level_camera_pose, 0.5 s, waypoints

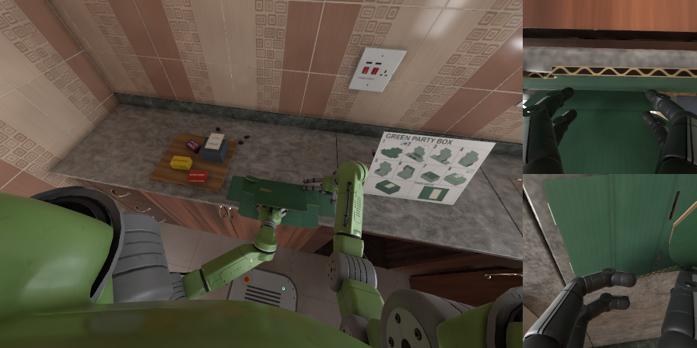R 296 728 397, -4 96 27, -97 -10 20, 63, tips 18 21 114, 18 99 132, -18 94 135, -18 17 119. L 57 735 352, 19 40 90, -98 0 20, 100, tips 19 58 146, 18 -58 147, -18 -58 147, -18 58 147. Base. Head 12 56. Camera 1645, 0 83 56, 100 0 0
R574682349496596527403490520063t500500500i500500500m500500500r500500500 L514684338519540590402500520100t500500500i500500500m500500500r500500500 B500500500 E500500

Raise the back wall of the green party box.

R574682349497597526402492519071t500500502i500508492m500501500r500500501 L514686337519541589402500521100t503495501i500496499 E499500
